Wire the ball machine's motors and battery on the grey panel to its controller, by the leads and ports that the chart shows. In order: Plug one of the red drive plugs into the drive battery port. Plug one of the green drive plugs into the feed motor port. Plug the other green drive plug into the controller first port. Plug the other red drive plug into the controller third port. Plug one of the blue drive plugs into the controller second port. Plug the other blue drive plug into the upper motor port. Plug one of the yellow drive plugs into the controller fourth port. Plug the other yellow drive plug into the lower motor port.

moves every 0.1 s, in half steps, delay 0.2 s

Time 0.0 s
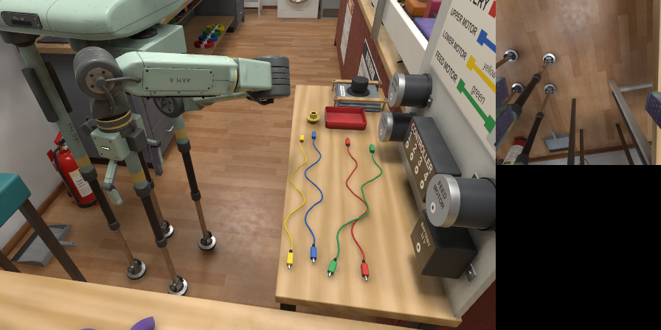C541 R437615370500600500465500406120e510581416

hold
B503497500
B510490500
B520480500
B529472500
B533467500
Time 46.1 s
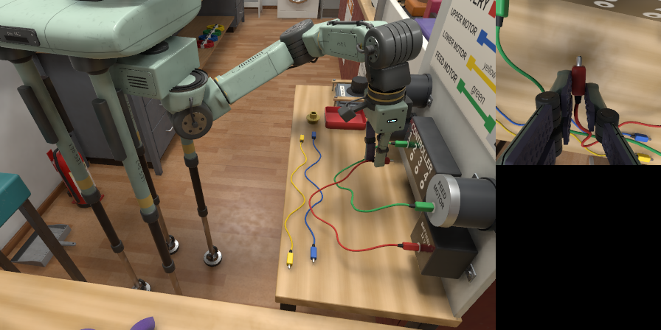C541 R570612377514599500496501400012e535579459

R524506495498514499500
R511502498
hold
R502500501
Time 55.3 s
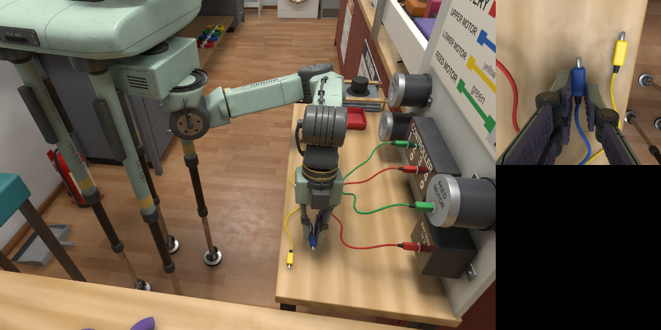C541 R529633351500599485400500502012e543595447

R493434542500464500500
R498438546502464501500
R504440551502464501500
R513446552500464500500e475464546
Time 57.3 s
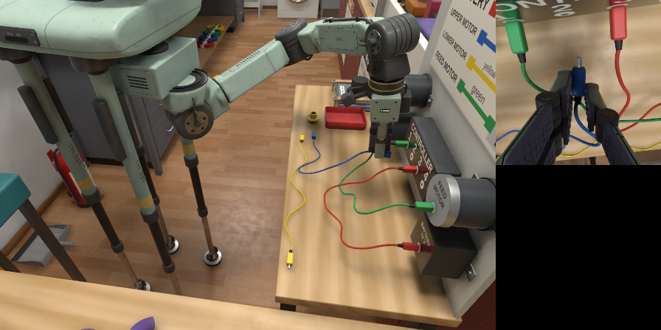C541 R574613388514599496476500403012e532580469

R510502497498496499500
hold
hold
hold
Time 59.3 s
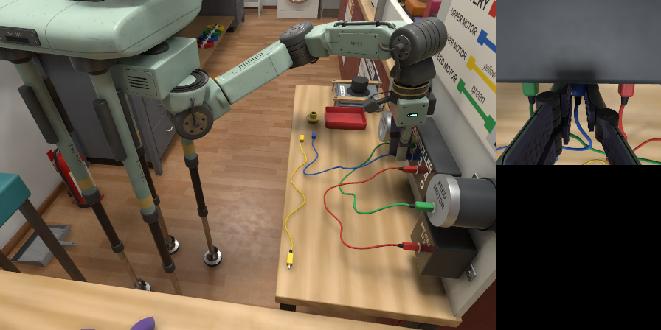C541 R582614386515599498484500401012e534580465

hold
hold
hold
R502500501
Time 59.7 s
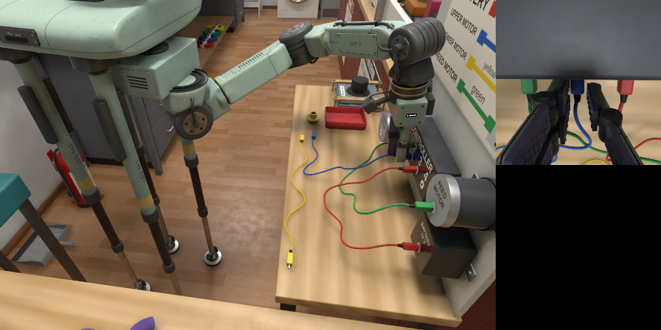C541 R582613386515599498484500401028e534580465

hold
R499496502
R494490501
R485482506500496500500
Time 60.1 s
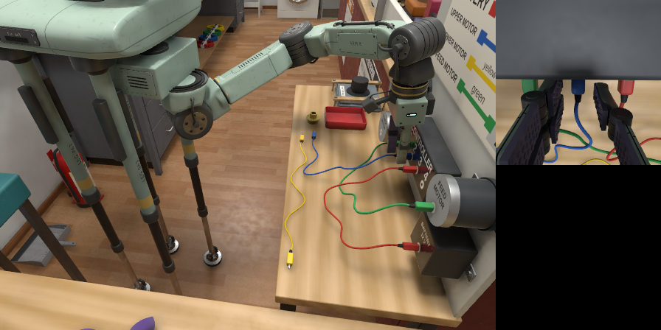C541 R582613386515599498484500401030e534580465

R474476518500488500500e482478517
R463474532500478500500
R456478545500468500500
R453486552500462503494
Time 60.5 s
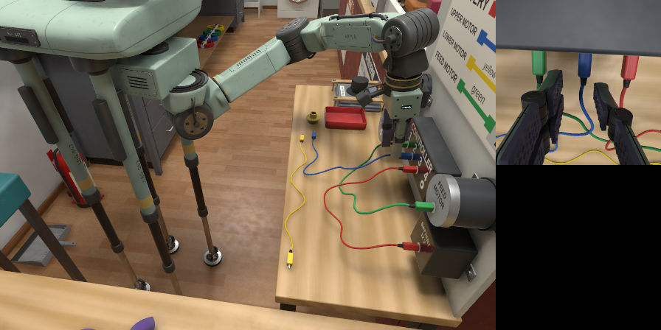C541 R575608391515599499496500400030e530576469

R454494555500462503500
R456500559502464501500e460484553
R458504563502462501500e456484552
R460506563499462502500e456490552
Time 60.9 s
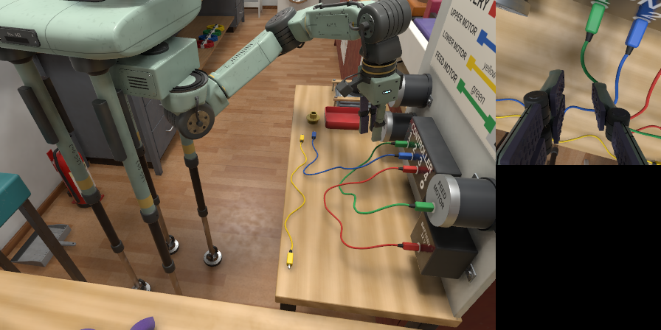C541 R566607404515599504524500403024e523573479

R462510561499462502500
R465514564502462501500
R465516566500462503500
R469518564500462503500
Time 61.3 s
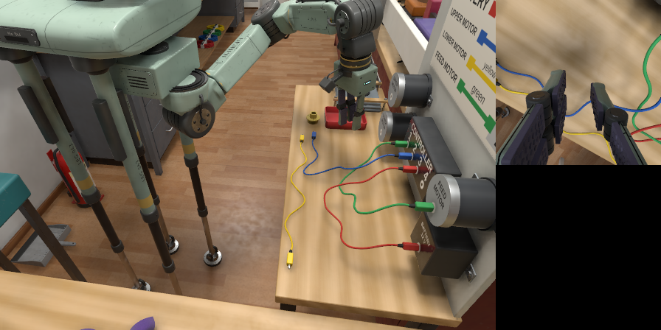C541 R559609416514599507547500412024e513572491

R471520566502462501500e462520547
R474522565500464500500e471534546
R476526565499464502500
R479530564500462503500
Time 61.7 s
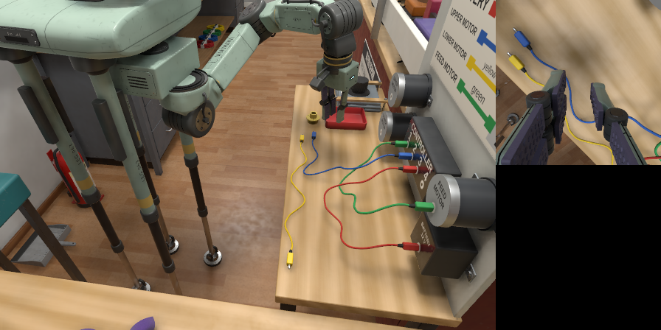C541 R552614432511599510572499430024e505576501

R482534564502462501500
R486538559502462501500
R489544554500462500500
R493546542500464500500
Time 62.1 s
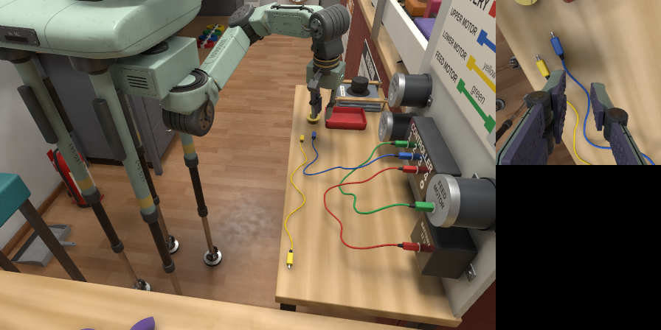C541 R549620443507599512587500450024e496580509

R497544528500466500500
R498536516502470501500
R500524507502482501500
R502512501500492500500e496494499
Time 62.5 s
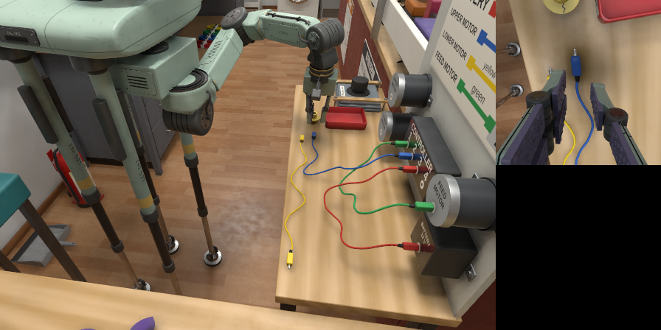C541 R548630450504599514596500473024e491582513

Re496496499
R500500500
hold
hold
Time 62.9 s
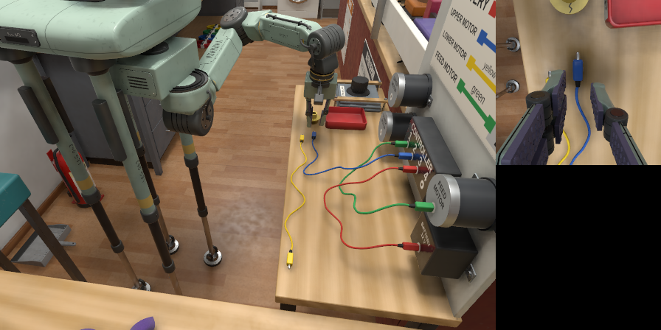C541 R548631450503599514597500477024e491582513

R500516500
R500532500
R498544499500498500500
R498546499
R500542500
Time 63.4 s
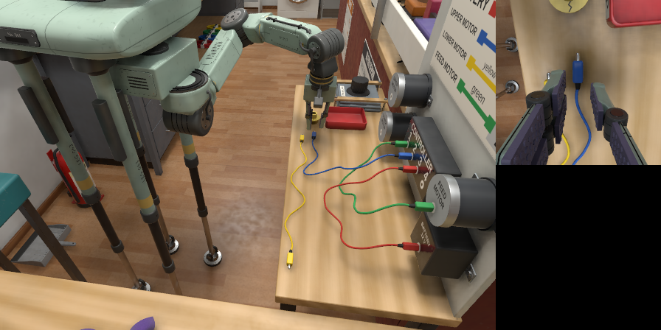C541 R548636450503599514597500477024e491584513

R500534500
R500524500
R500514500
R500508500
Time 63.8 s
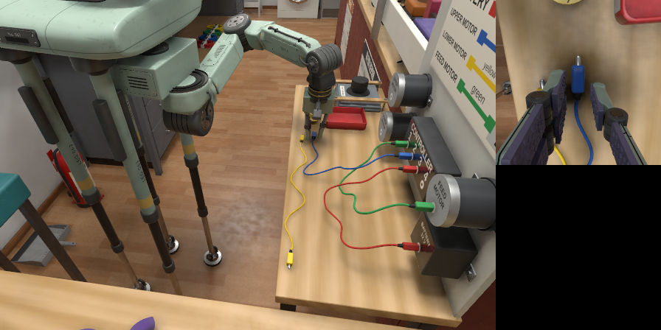C541 R548644450503599514597500478024e492588514

hold
R500504500500500500476
hold
hold
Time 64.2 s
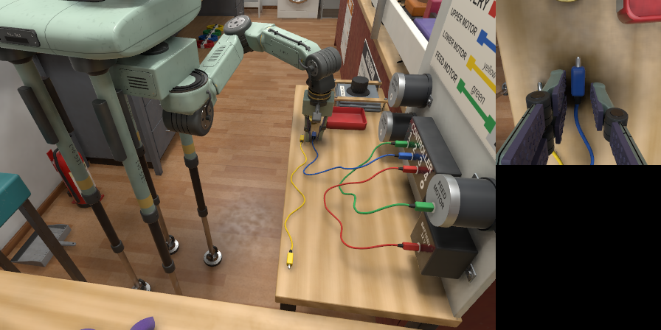C541 R548645450503599514597500478023e492588515

hold
hold
hold
hold
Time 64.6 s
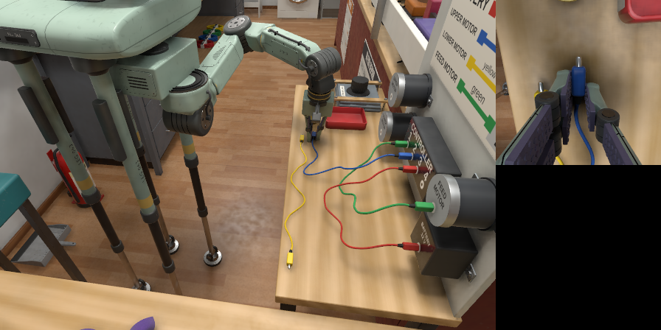C541 R547645450503599514597500478012e492588515

hold
hold
hold
R501496498
R501490498500502500500e500490497
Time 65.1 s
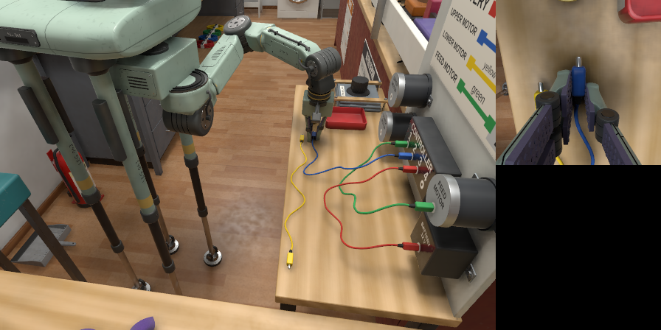C541 R548645450503599514597500478012e492588515

R501476498500510500500e497486498
R502462497500518500500e497488498
R506454495500526500500e501490496
R510448490500534500500e505488494
